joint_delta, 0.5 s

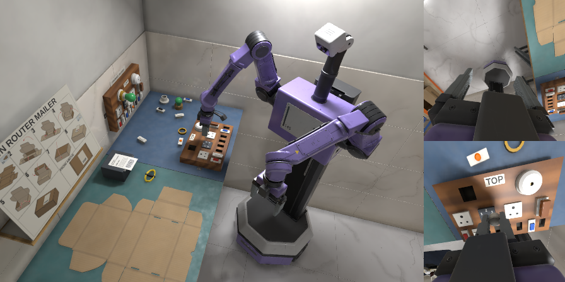R joints 159 1 -29 134 26 -33 23, 338 -389 112, 0 -1 -100, -84 -54 0, 25. L joints 148 2 19 80 12 -83 44, 554 141 273, 0 0 -100, 0 -100 0, 94. Torso joints 723. Base. Camera 1171 415 1162, -54 -48 -69, -72 69 7

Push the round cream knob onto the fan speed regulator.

R462498559501517548516476 B500500500
